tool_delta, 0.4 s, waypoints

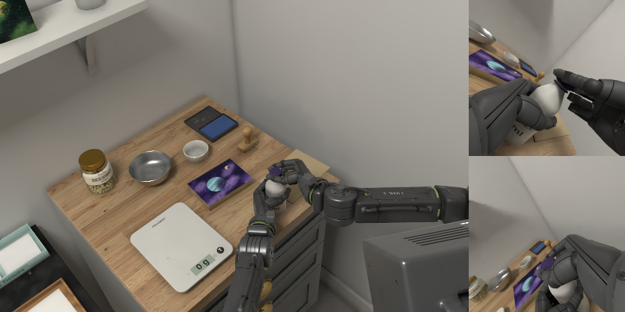R 29 789 737, -91 31 27, 29 -1 96, 5, tips 14 28 103, 14 50 104, 5 41 54, -8 34 51, -17 33 46. L 58 851 744, 76 9 64, 64 1 -77, 24, tips 11 -25 104, 21 -65 107, 2 -58 108, -10 -63 102, -24 -75 92. Camera 923, -5 70 71, 100 8 0

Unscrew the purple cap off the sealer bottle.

R500497498542500486495t506541471i509459469m500497499r500501497l500501497 L496500500500500499486t497458478i498516498m501513496r499506498l501509502
